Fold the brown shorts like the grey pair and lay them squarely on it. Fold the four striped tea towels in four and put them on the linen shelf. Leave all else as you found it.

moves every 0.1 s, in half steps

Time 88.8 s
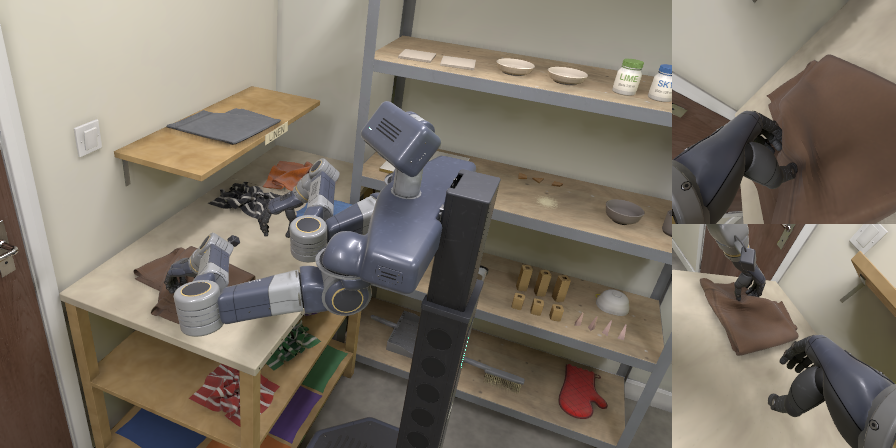C530 R472726617491600500401491494050t515514625i521579626m504579625r487580622l473582610e498686548 L414750571494600504584508447027t515475624i521434625m504433625r487434622l472433609e446688477

Lt500496500i500505500m500504500r500505500l500505500
Li500505500m500504500r500505500l500505500
L506492498501500502500t500496500i500505500m500504500r500505500l500505500
L509484496503500505500t500496500i500506500m500504500r500505500l500505500
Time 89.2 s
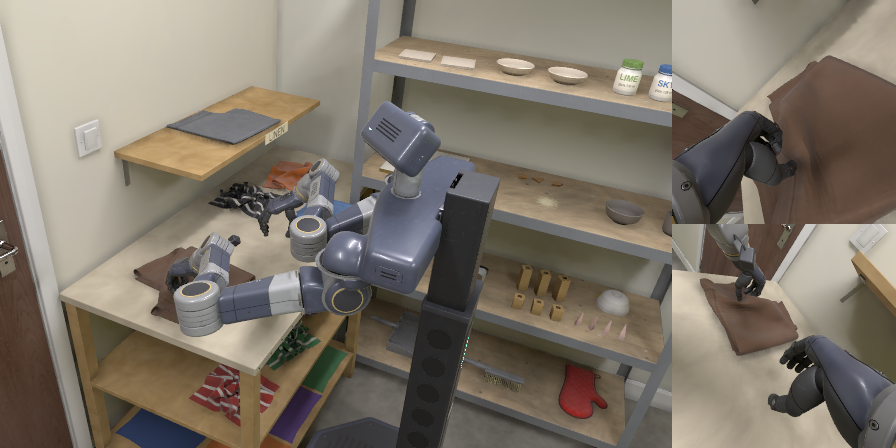C530 R472726617491600500401491494050t515514625i521579626m504579625r487580622l473582610e498686548 L415749571493600505584509447018t515471624i521439626m504437625r487440622l472439609e446688477

L513476493504500509500t500496500i500506500m500504500r500505500l501505500
L513470488507500511500t500496500i500506500m500505500r500505500l501505500
L515466486508500514500t500495500i500507499m500505500r500505500l500505500
L515466486508500516500i500507499m500505500r500505500l500505500
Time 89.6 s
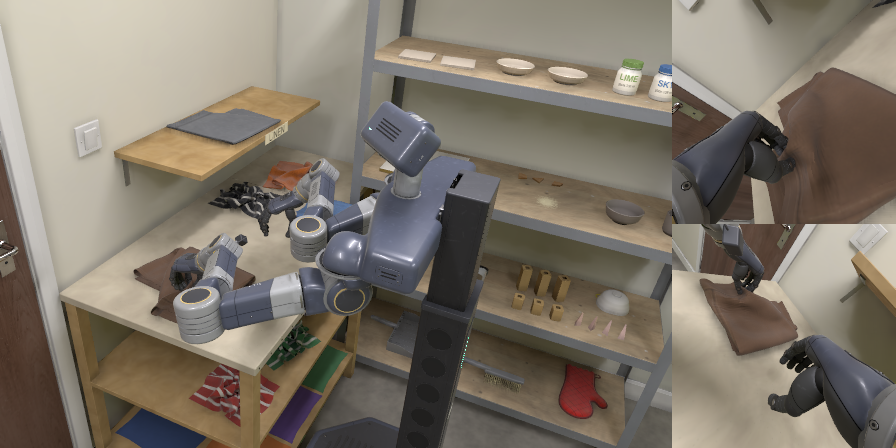C530 R472726617491600500401491494050t515514625i521579626m504579625r487580622l473582610e498686548 L417743569483598510583520447007t515466624i521446626m504443625r487446622l472445609e447687471

L515466486510500516500t500495500i500506499m500505500r500505500l500505500
L512466484510500516500t500495500i500505499m500505500r500505500l500505500e511504470
L511470487510500514500t500494500i500505499m500505500r500505500e509500473
L508478490507500511500t500493500m500505500
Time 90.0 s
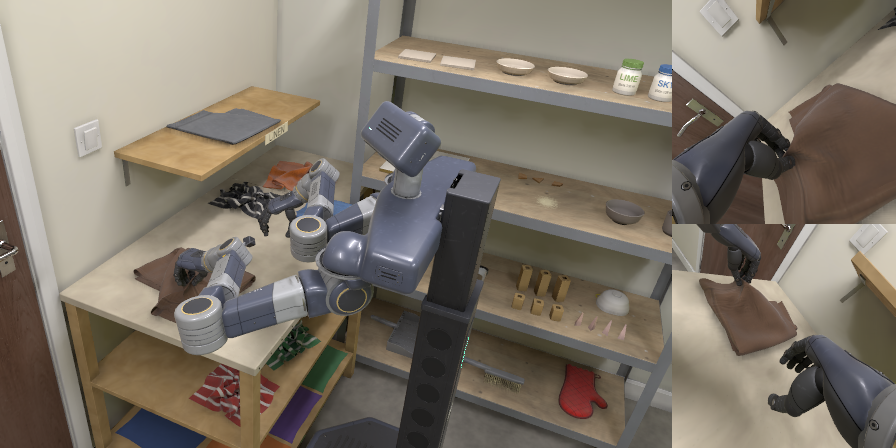C530 R472726617491600500401491494050t515514625i521579626m504579625r487580622l473582610e498686548 L419736566473595518580533450002t515465625i522448626m504448626r487452622l472451609e450688465

L505488495504500507500t500495499m500506499
Lt501484495i499509497m501504498
Lt503470487i497516493m501508495
Lt505458478i496523489m501511493
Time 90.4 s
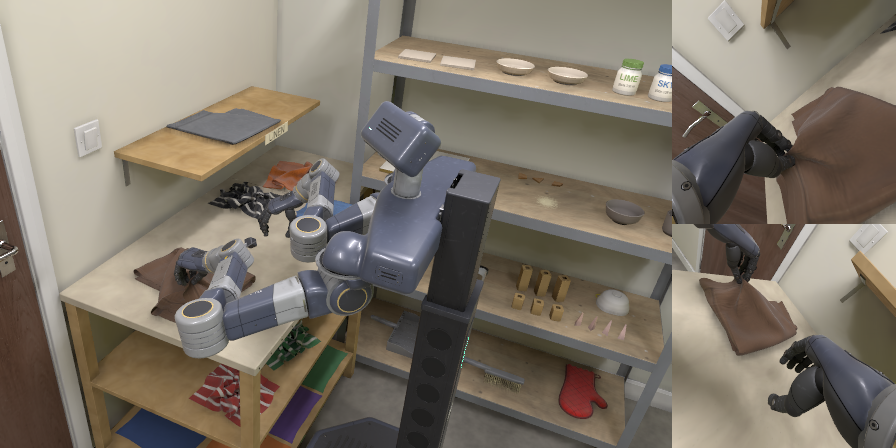C530 R472726617491600500401491494050t515514625i521579626m504579625r487580622l473582610e498686548 L419735565471594519579535450000t515463625i526451625m504448626r487453622l472451609e450689463

Lt505458478
Li492518491
Lt508461479i495520490
Lt508461479i496521489m504513494
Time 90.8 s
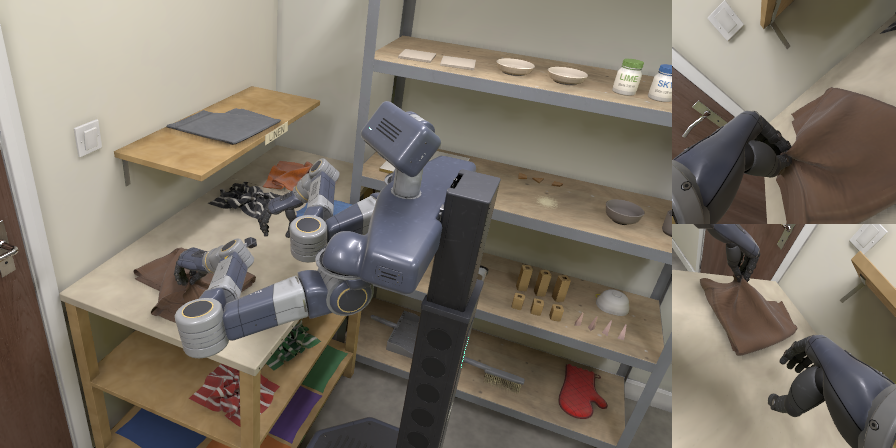C530 R472726617491600500401491494050t515514625i521579626m504579625r487580622l473582610e498686548 L419735565471594519579535450000t511460624i522451625m501448626r487453622l472451609e450689463

hold
Lt509461479
hold
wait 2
L501500498503500505500
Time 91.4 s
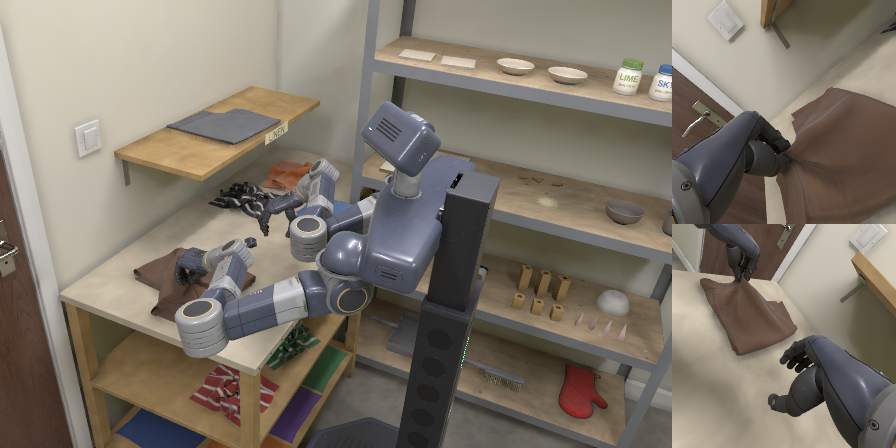C530 R472726617491600500401491494050t515514625i521579626m504579625r487580622l473582610e498686548 L419735565471594519579535450000t511460624i522450625m503447627r487453622l472451609e450689463

L501500496507500513500
L500500494511500518500
L500500492514500523500
L500502492515500527500e527554476
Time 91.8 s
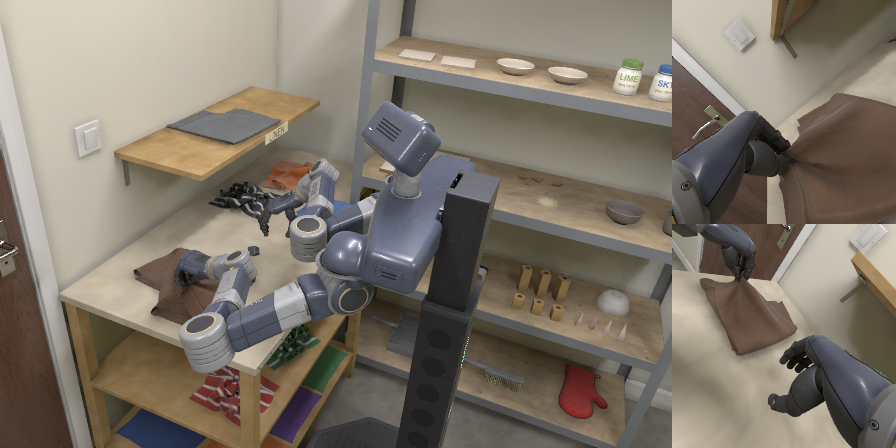C530 R472726617491600500401491494050t515514625i521579626m504579625r487580622l473582610e498686548 L418735564459587526574549453000t511460624i522450625m503447627r487453622l472451609e454697459

L498502492515500527500e529552478
L498500492517500525500e534554479
L498502492517500526500e539558482
L498504492515500527500
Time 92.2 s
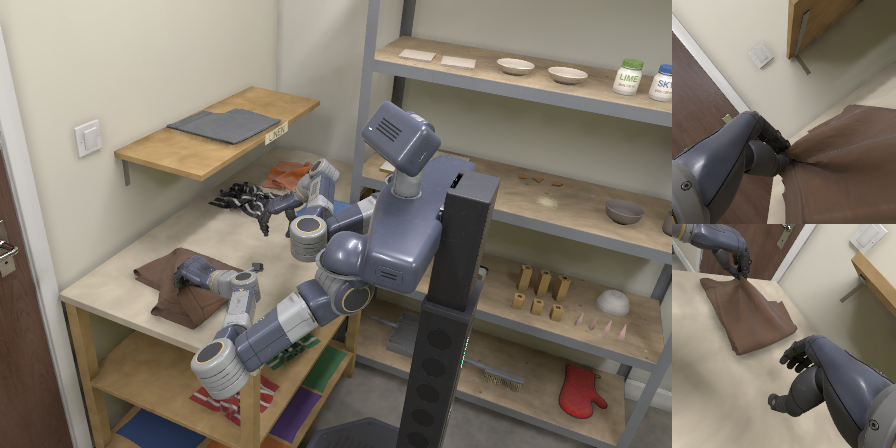C530 R472726617491600500401491494050t515514625i521579626m504579625r487580622l473582610e498686548 L416735563443574537563567461000t511460624i522450625m503447627r487453622l472451609e461709455

L496504493515500527500
L496504493517500526500
L497506495517500525500
L499506496512500522500
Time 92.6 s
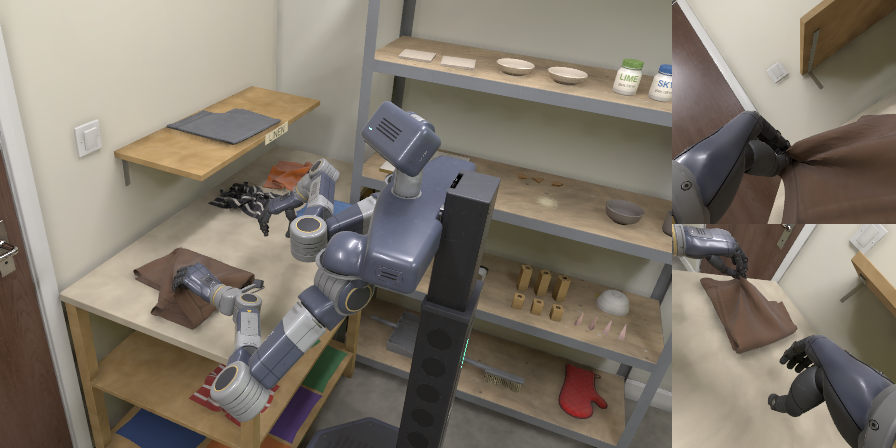C530 R472726617491600500401491494050t515514625i521579626m504579625r487580622l473582610e498686548 L415736561431557545548582470000t511460624i522451625m503447627r487453622l472451609e471721453

L499502498508500516500
L500500500504500509500
hold
hold
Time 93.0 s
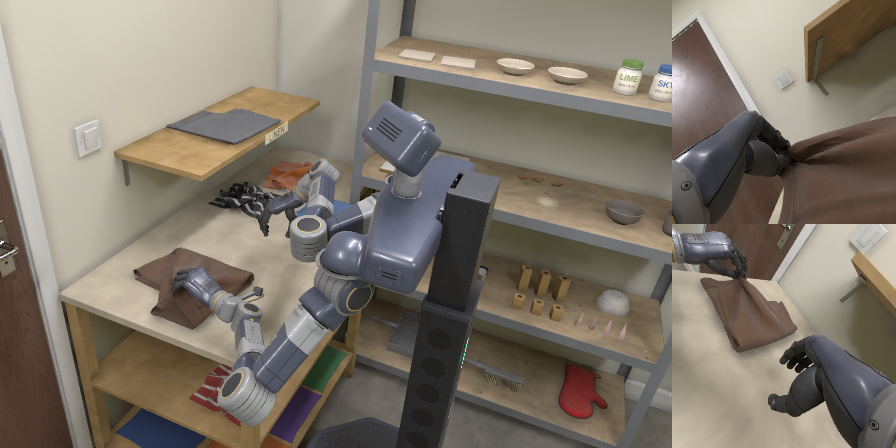C530 R472726617491600500401491494050t515514625i521579626m504579625r487580622l473582610e498686548 L414737561427550547542587474000t511460624i521451625m503447627r487453622l472451609e473723453

hold
Le513514501
Le536536503
Le550548508
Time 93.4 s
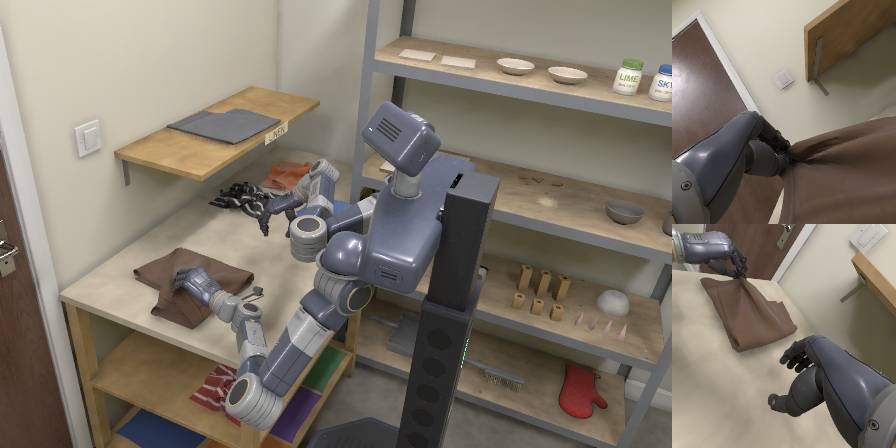C530 R472726617491600500401491494050t515514625i521579626m504579625r487580622l473582610e498686548 L414737561427550547542587473000t511460624i521451625m503447627r487453622l472451609e477727453

Le554548511
Le555546514
Le555544521
L502498499500504500500e541530514
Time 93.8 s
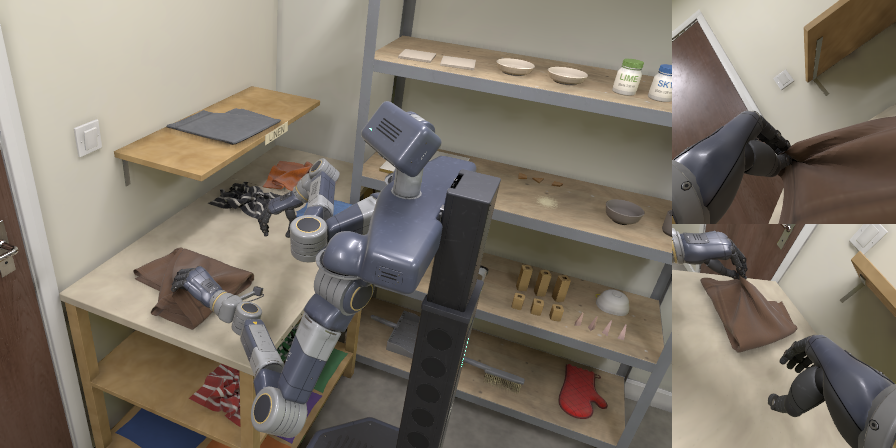C530 R472726617491600500401491494050t515514625i521579626m504579625r487580622l473582610e498686548 L414737561427550547542587473000t511460624i521451625m503447627r487453622l472451609e489737456

L502498499498510499500e512504497
L499496498495516497500
L498494499495524495500
L497494497494528493500
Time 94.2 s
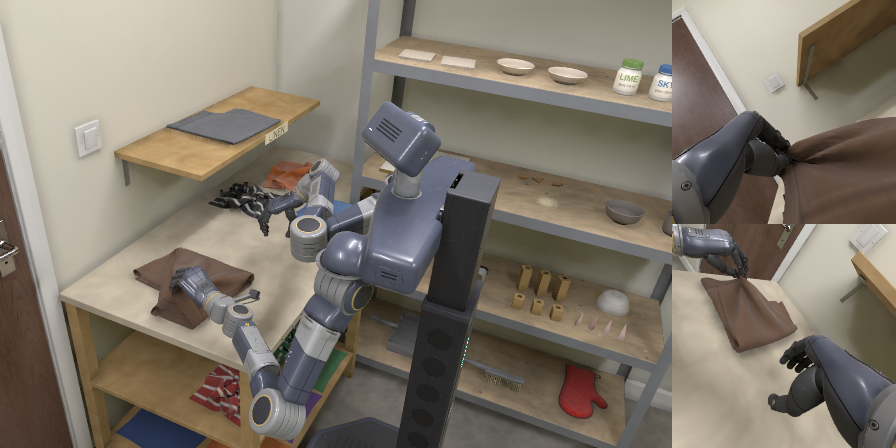C530 R472726617491600500401491494050t515514625i521579626m504579625r487580622l473582610e498686548 L414736561436554555540584464000t511460624i521451625m503447627r487453622l472451609e489735453

L497496497492530494500
L497494497492530494500
L498494499492530494500
L498496499492530494500
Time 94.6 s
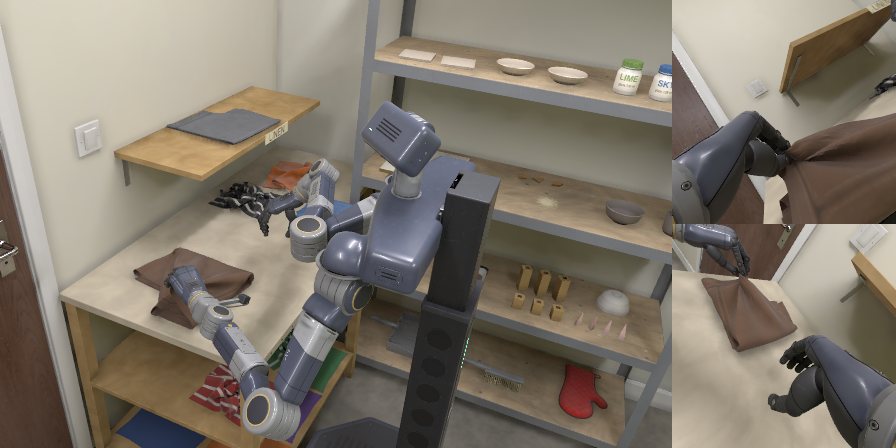C530 R472726617491600500401491494050t515514625i521579626m504579625r487580622l473582610e498686548 L413736561452560564534580450000t511460624i521451625m503447627r487453622l472451609e486730449

L498498499492530492500
L500496500492530494500m502515492
L498494501493530496500
L498494501493532496500
